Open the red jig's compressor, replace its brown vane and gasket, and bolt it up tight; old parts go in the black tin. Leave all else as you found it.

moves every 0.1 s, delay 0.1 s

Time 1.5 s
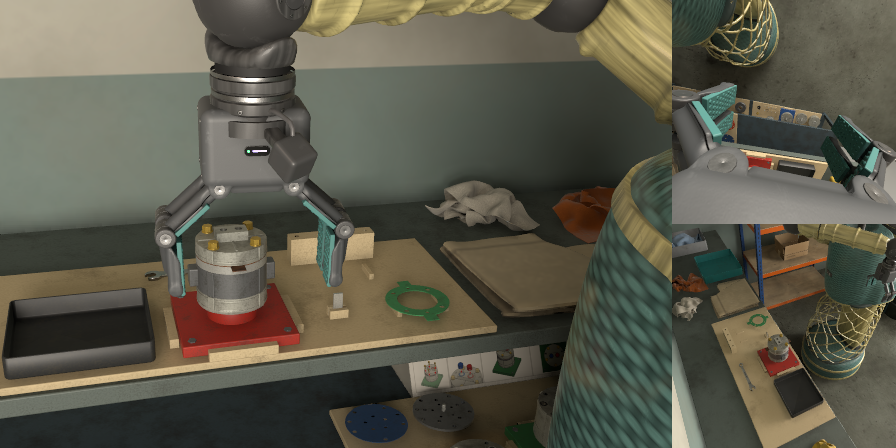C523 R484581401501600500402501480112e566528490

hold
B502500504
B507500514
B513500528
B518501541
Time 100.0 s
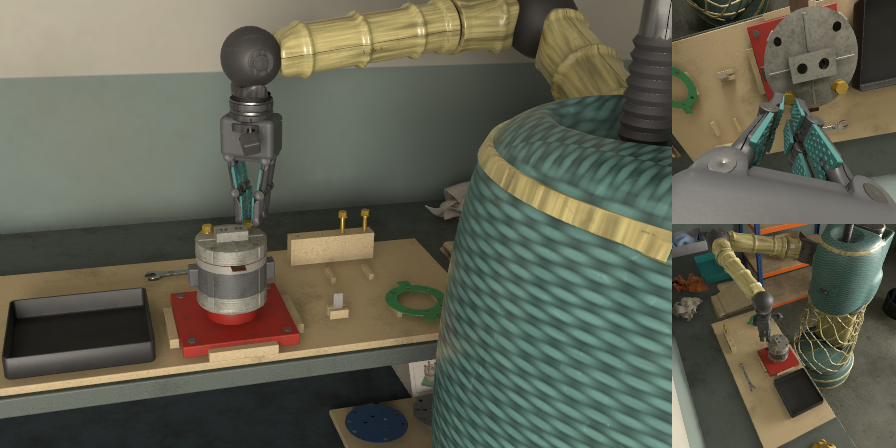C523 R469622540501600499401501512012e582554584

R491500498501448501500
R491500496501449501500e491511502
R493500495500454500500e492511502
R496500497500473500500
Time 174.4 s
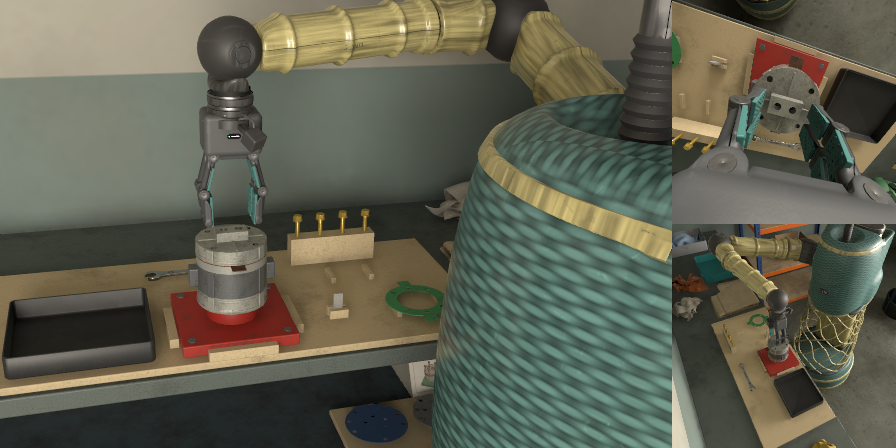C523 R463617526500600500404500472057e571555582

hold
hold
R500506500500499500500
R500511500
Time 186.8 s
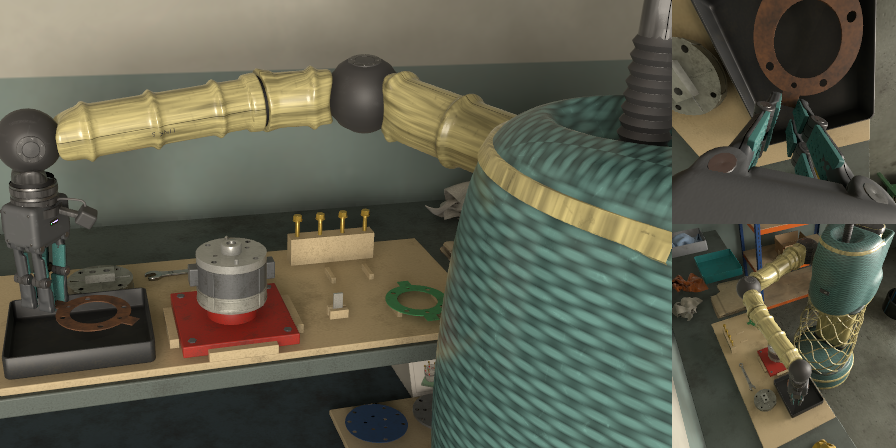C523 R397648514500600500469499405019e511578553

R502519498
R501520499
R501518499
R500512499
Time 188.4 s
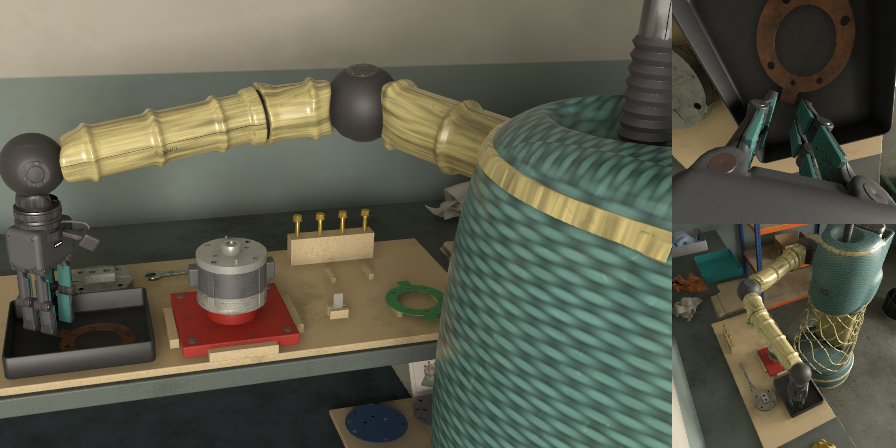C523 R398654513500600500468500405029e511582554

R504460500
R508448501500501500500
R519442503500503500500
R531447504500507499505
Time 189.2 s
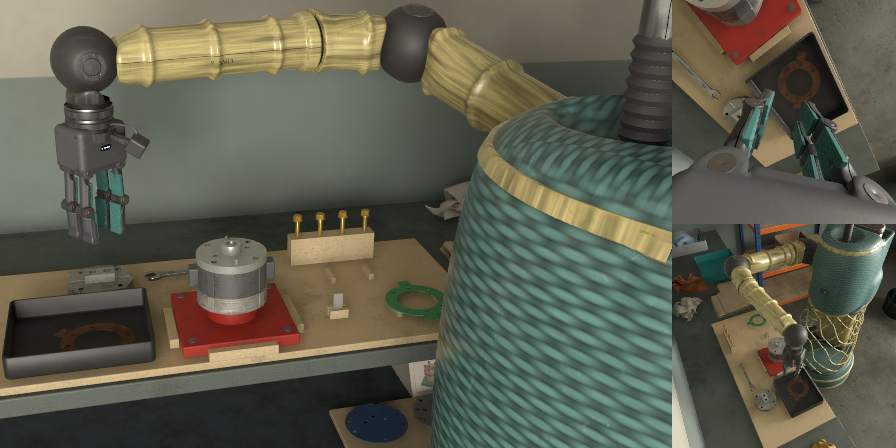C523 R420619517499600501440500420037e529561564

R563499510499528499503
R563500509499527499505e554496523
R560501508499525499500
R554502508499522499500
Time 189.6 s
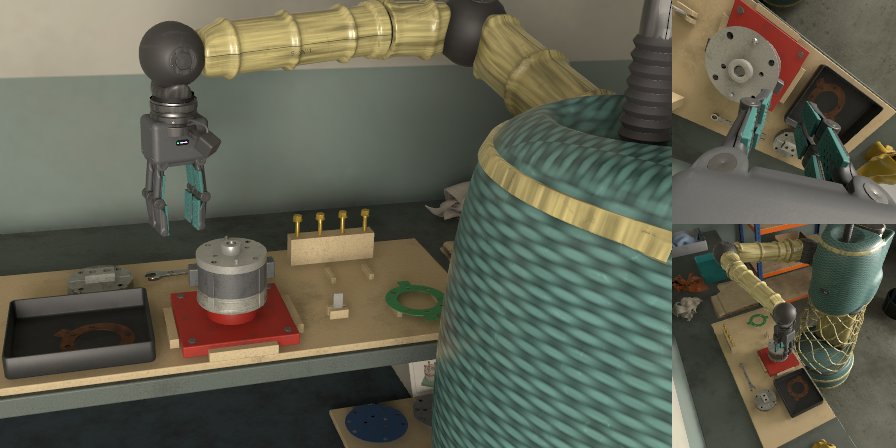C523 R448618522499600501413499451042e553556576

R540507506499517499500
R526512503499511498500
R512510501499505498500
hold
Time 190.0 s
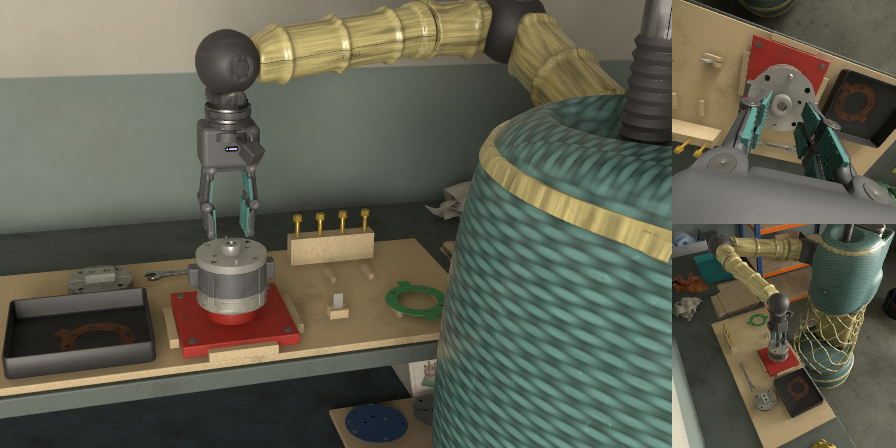C523 R463621525500600500404500471042e569556582

hold
hold
R500508500
R500515500
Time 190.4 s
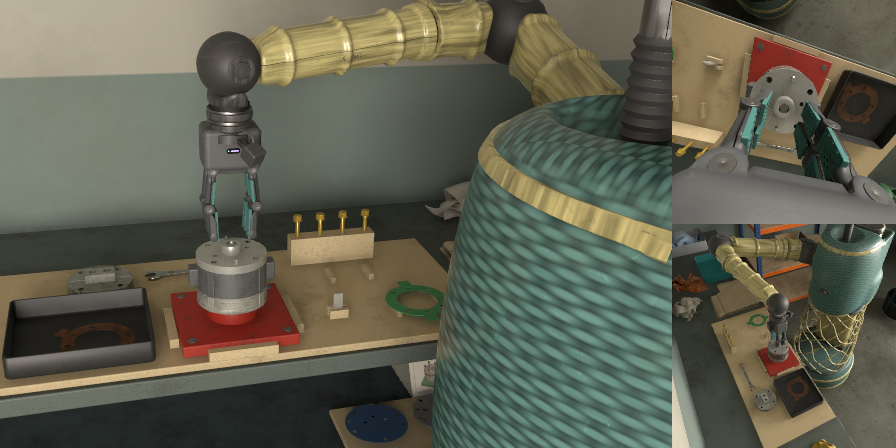C523 R463622525500600500404500472042e570556582

R500515500
R500512500
R500507500
hold
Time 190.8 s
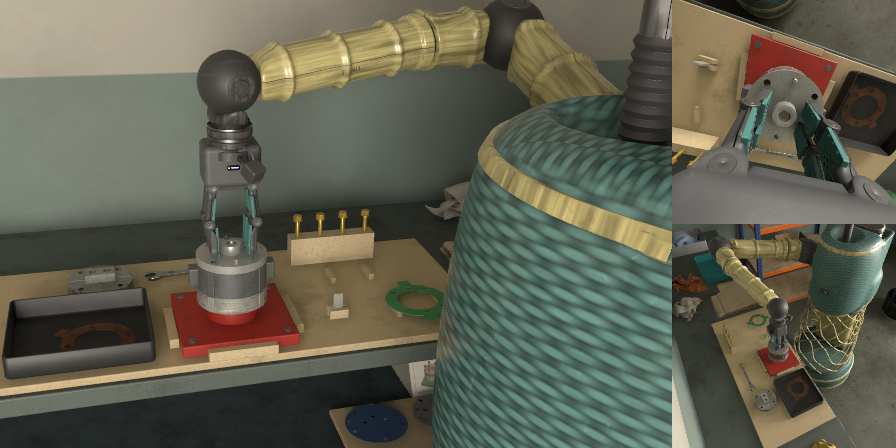C523 R463628525500600500404500472042e570559583

hold
R500499500500499500460
R500500500500499500460
R500500499500500500460
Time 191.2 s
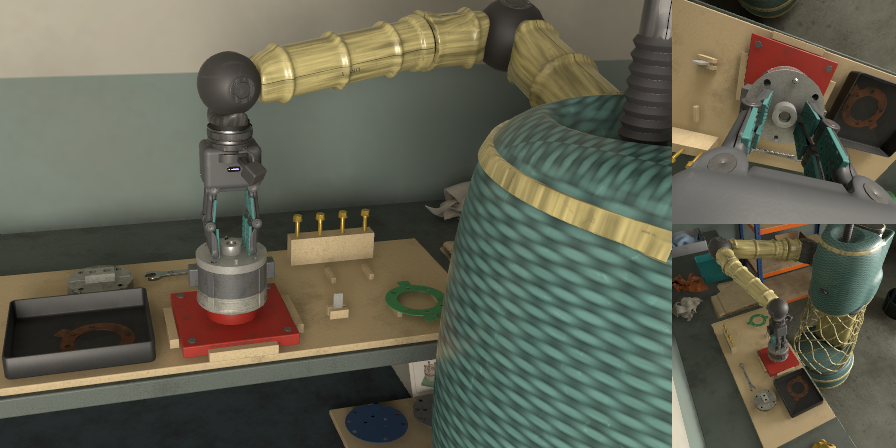C523 R463628526500600500404500471034e569559583

hold
hold
hold
R500500500
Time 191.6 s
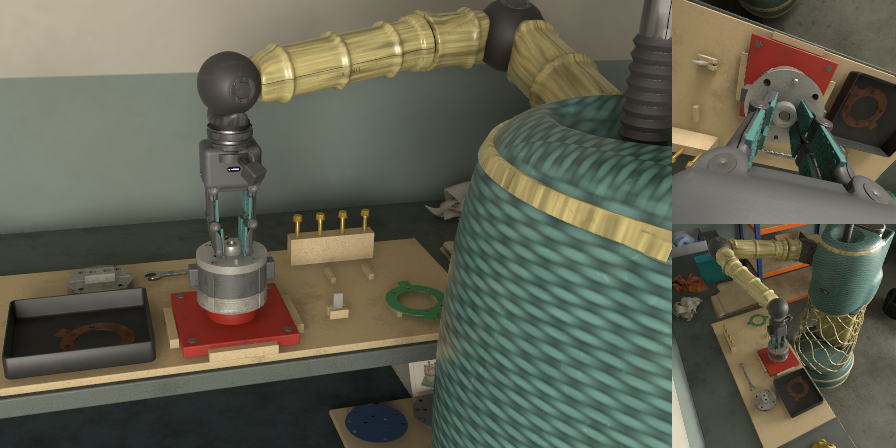C523 R463628525500600500404500471028e569559583

hold
hold
R500496500
R500491500
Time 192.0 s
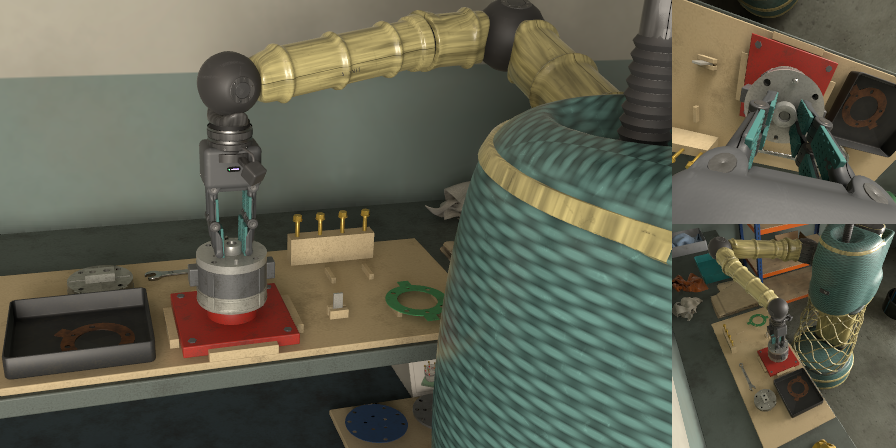C523 R463628525500600500404500471028e569559583

R500486500
R502482501
R512480510e516496502
R524482521
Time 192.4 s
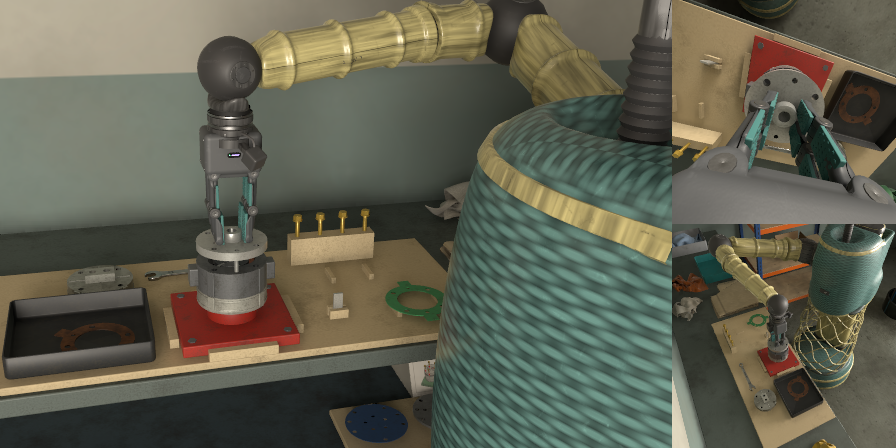C523 R464622526500600500404500471028e570556582

R535489531
R540496537
R542499539
R543500539e554510504
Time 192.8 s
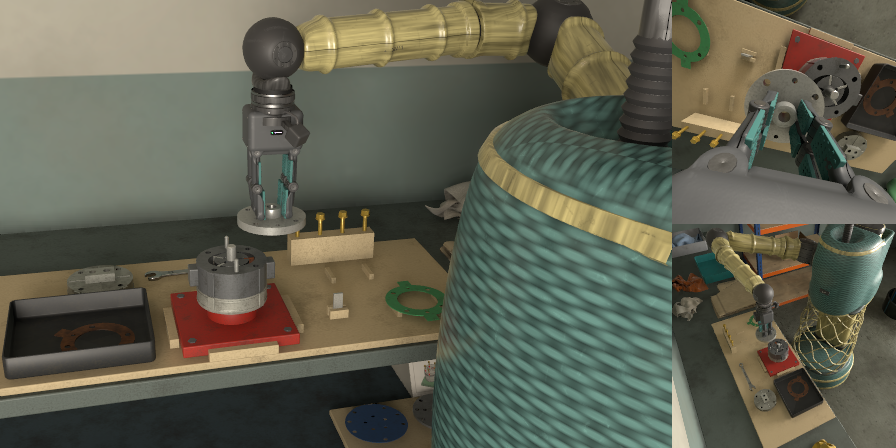C523 R479618541500600500404500471028e589557586

R544503539501500500500e555513502
R543508538e552516500
R540517536
R535528532
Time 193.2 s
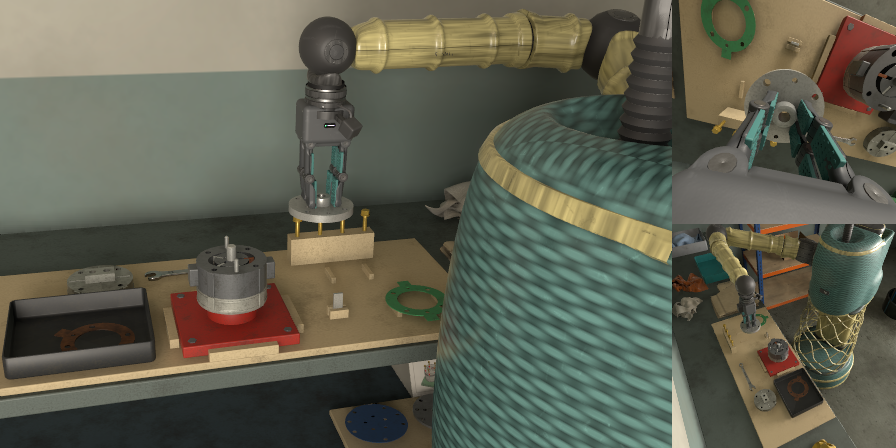C523 R498621559499600500404499471028e613563588

R527540526
R519547518
R511547510e512523501
R505541504
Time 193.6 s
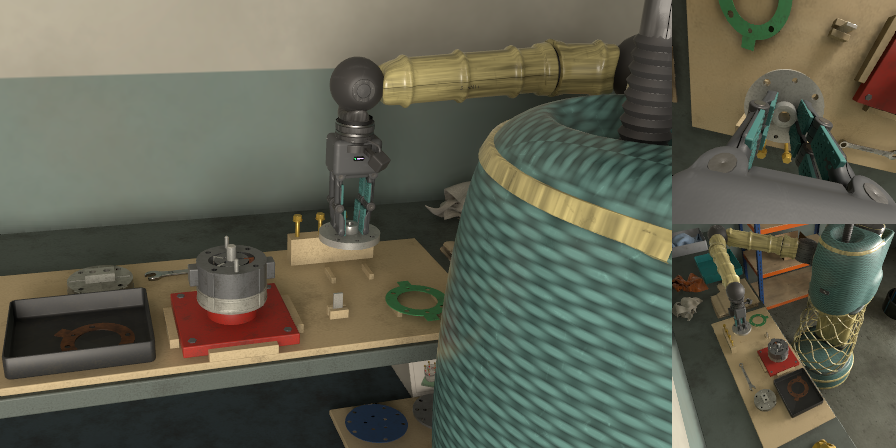C523 R508639570500600500404500471028e628572587

R501530500
R499519499
R500509498
R500501499
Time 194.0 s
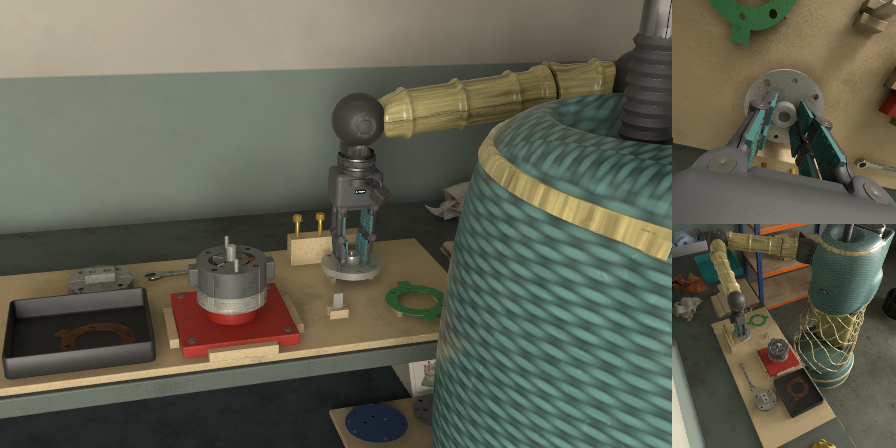C523 R509652570500600500404500471028e628578588

hold
hold
hold
hold
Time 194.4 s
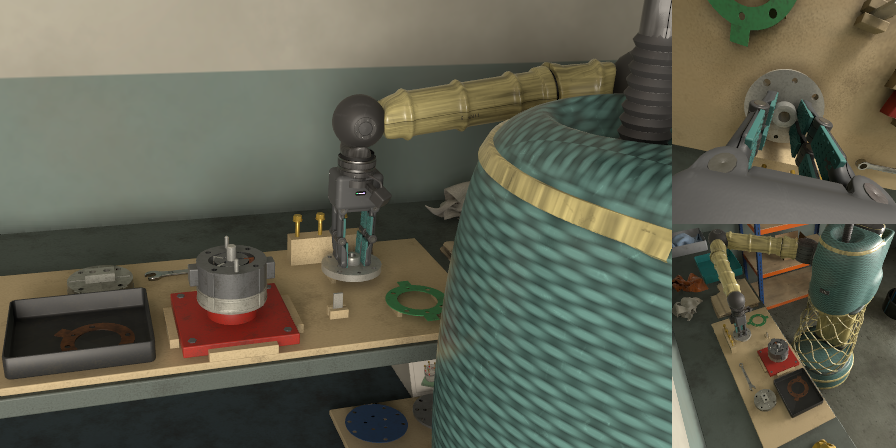C523 R509652570500600500404500471028e628578588

hold
hold
R499498499
hold
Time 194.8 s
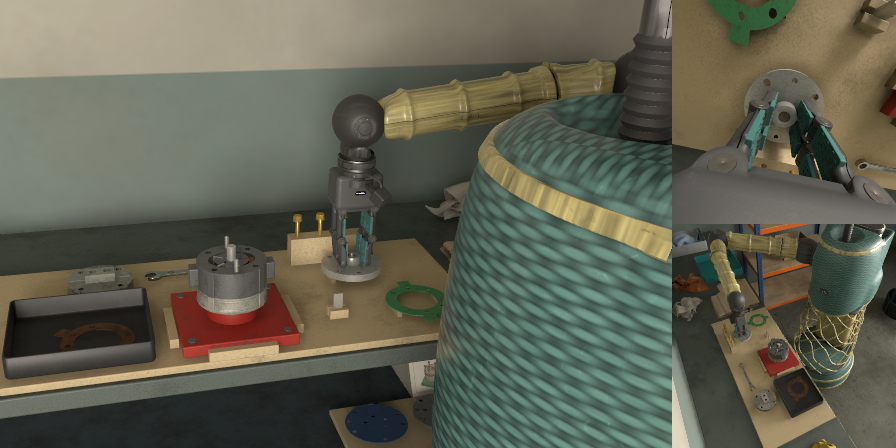C523 R509652570500600500404500471028e628578588

hold
hold
R500500499
R500503499
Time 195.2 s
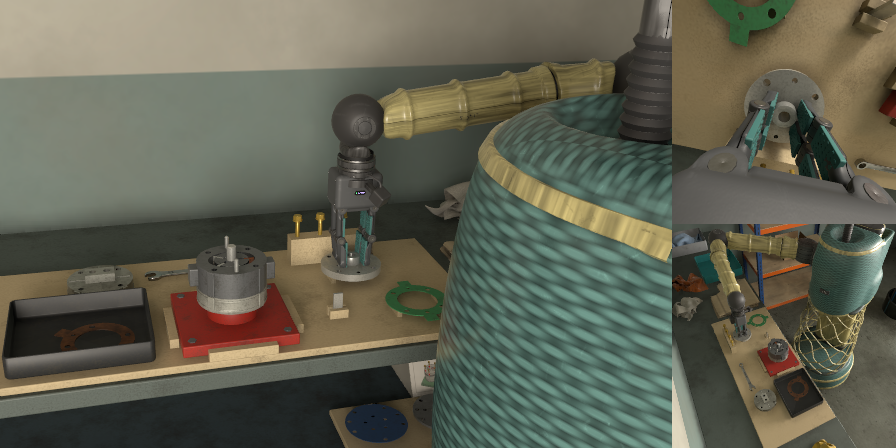C523 R509652570500600500404500471028e628578588

R500505500
R500504500
R500499499
hold
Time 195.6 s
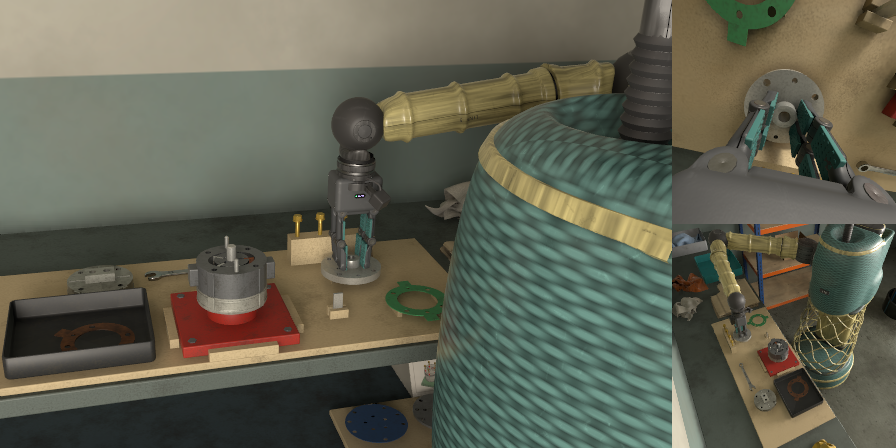C523 R509653570500600500404500471028e628578588

hold
hold
hold
hold
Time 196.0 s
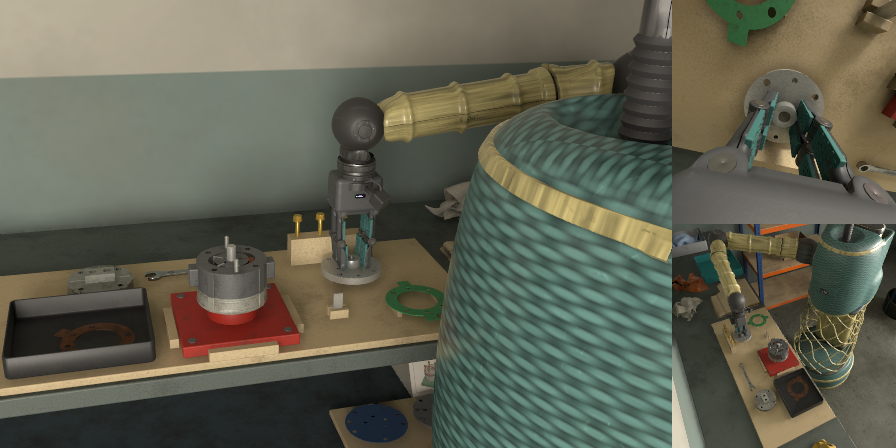C523 R509653570500600500404500471028e628578588

R499500500500500500515
hold
hold
hold
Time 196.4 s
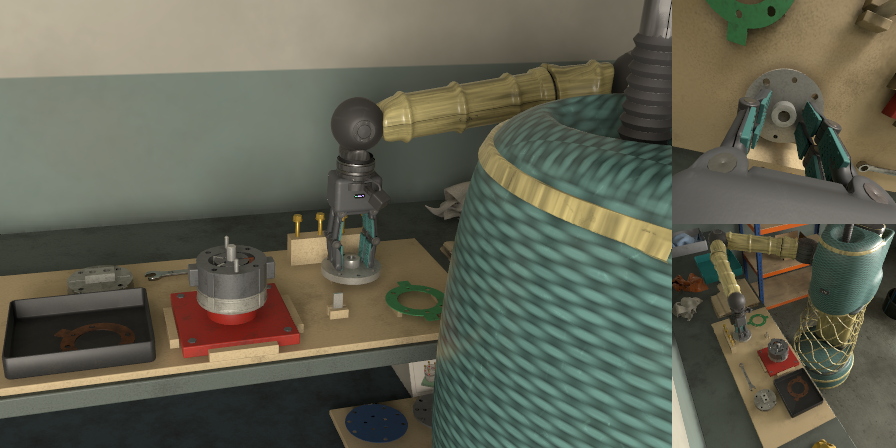C523 R509653570500600500404500471043e628578588

R500498499
R500489499
R500477499
R497463497
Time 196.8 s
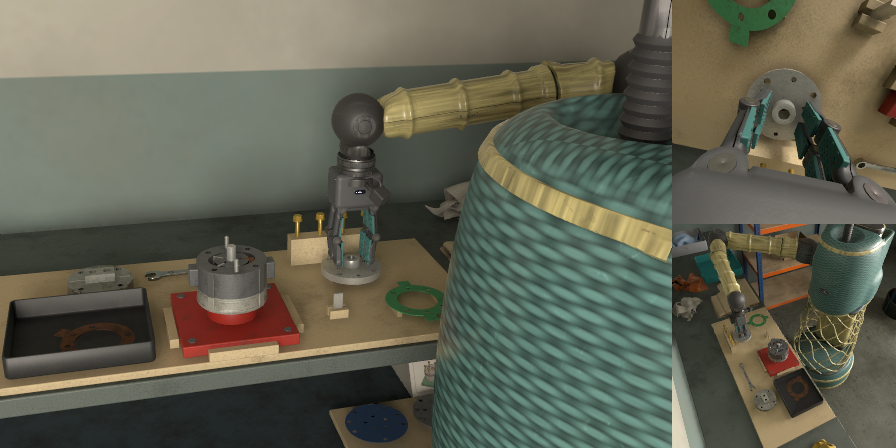C523 R509650570500600500404500471043e628578588

R493454493500501500507
R484453486500508500500e486482501
R476459478499516500522
R470472472499527499500
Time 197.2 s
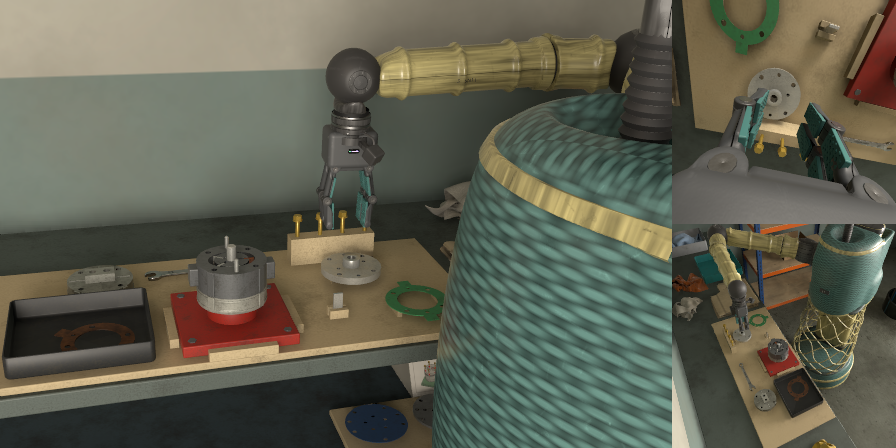C523 R504631565499600500402499479053e626570587

R468482470500537500500
R465490468499541500515e458473498
R460494464499542500500e451453491
R457497460499543500519e445443484
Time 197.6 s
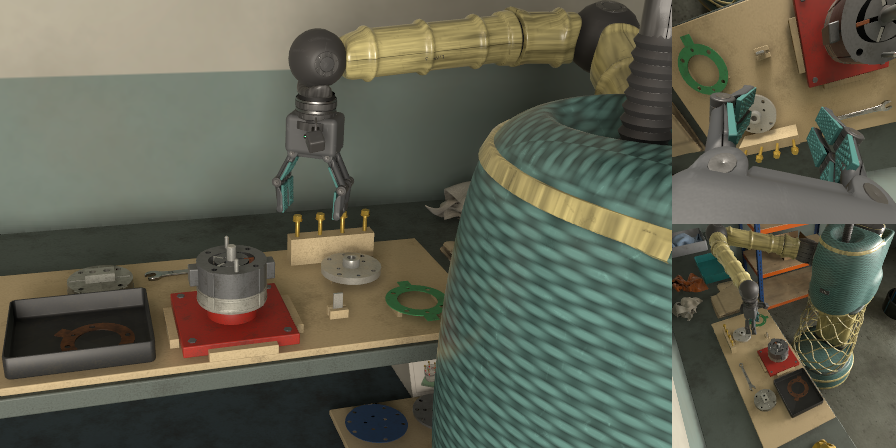C523 R490624552500600500406500534082e609560587

R456498458500543501500e444455483
R458500460500543501519
R460505464499543501500
R465510469499538501500
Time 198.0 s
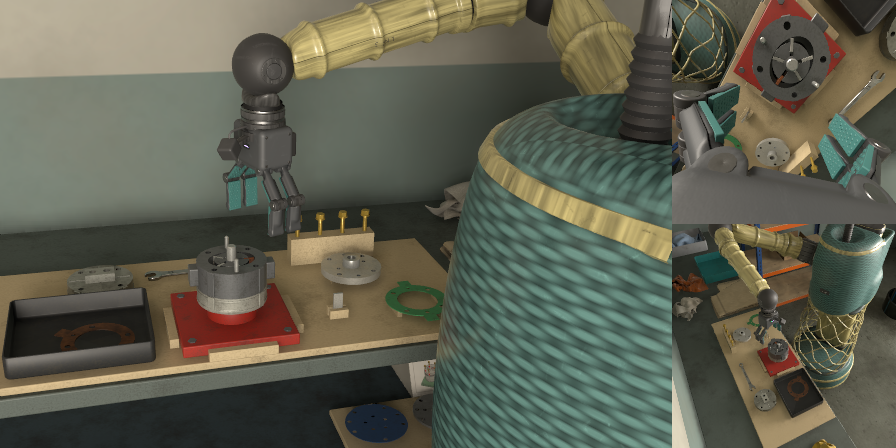C523 R472623534500600501447499585112e584540579

R477515478499521501500
R489517489499506501500
R496511497
hold
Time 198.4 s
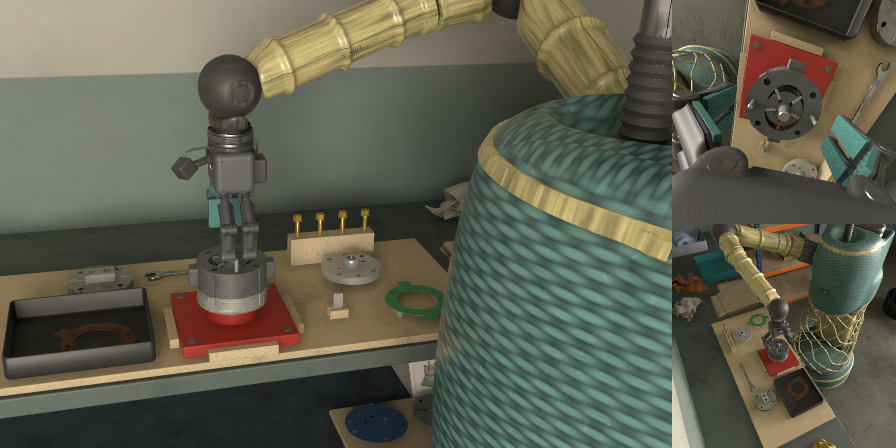C523 R463630525500600500472500596112e569537575

hold
hold
R501507501
R502515501
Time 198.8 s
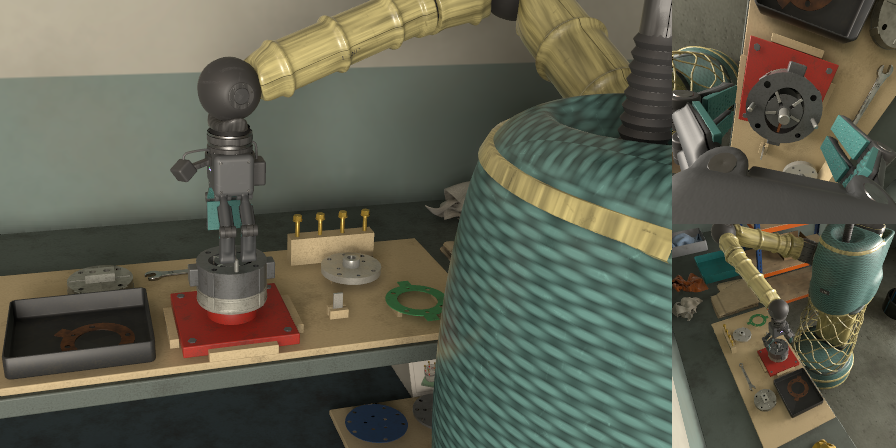C523 R463630525500600500472500596112e569538575

R502520500
R500521500
R500518499
R500513499
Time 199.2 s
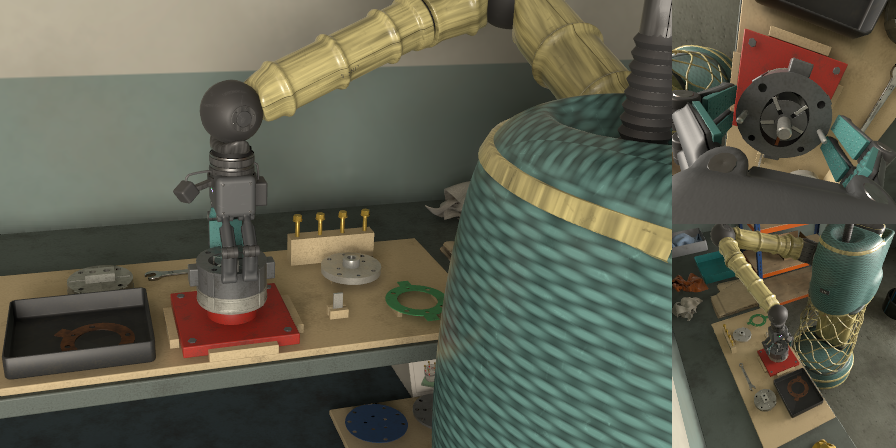C523 R464639525500600500472500596112e567541576

R500506499
R500502500
R500500500
R500500500500500500460
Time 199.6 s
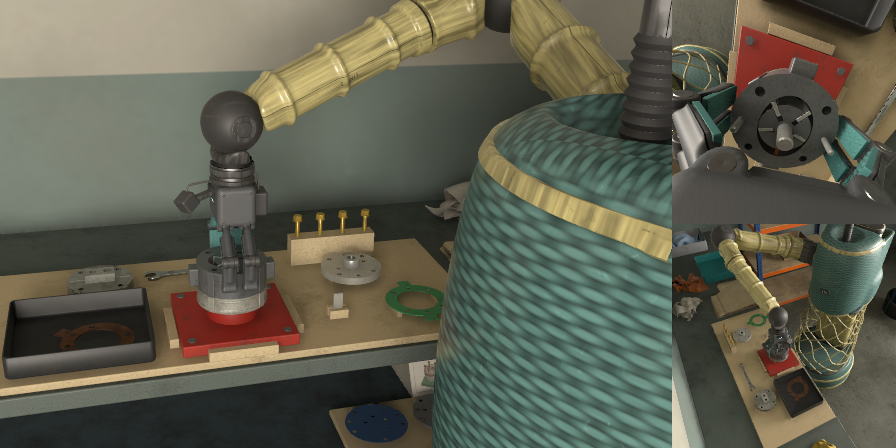C523 R464641525500600500472500596112e566543576

R500500499500500500460
R500500500500500500460
R500500500500500500460
R500500500500500500490
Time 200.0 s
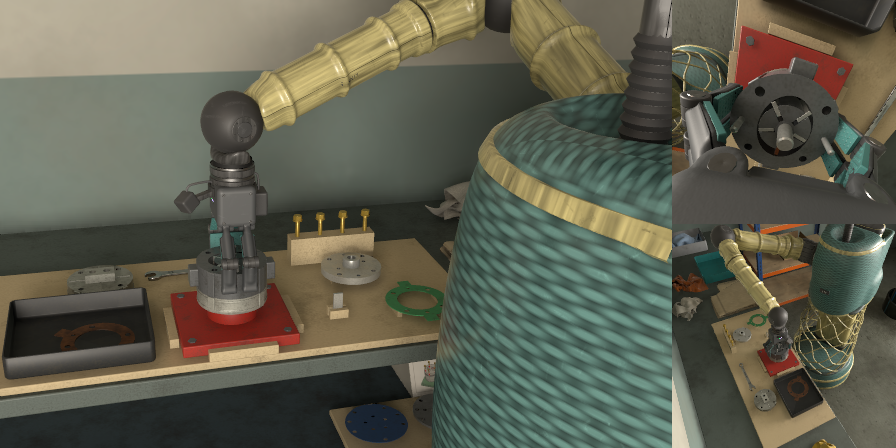C523 R464641525500600500472500596102e566543576

R500500500500500500490
R500500500500500499490
hold
hold
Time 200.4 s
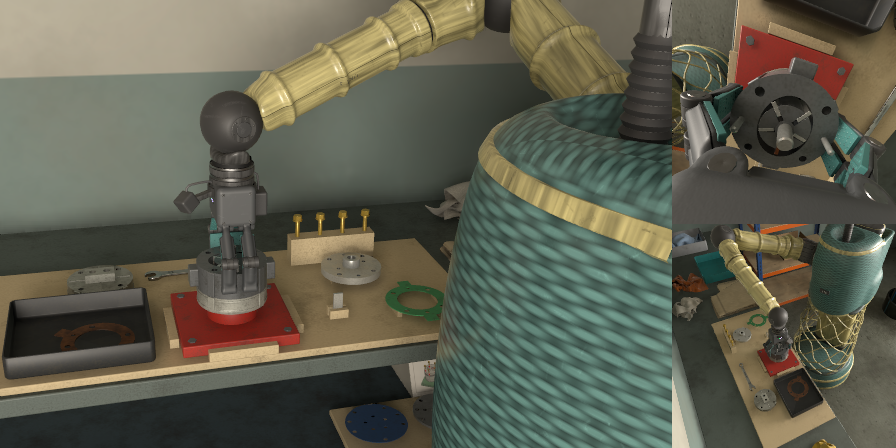C523 R464641525500600500472500596102e566543576

hold
hold
R500495500
R500489500
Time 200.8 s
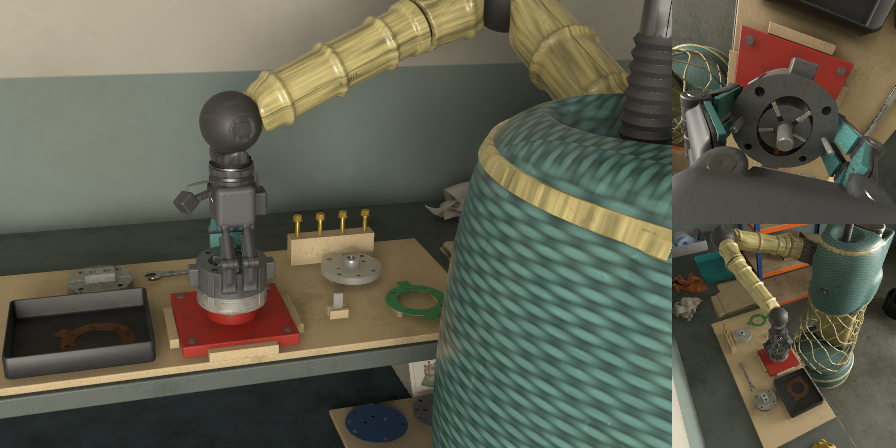C523 R464641525500600500472500596102e566543576

R500480500
R500473499
R500463499
R503460502e513487497
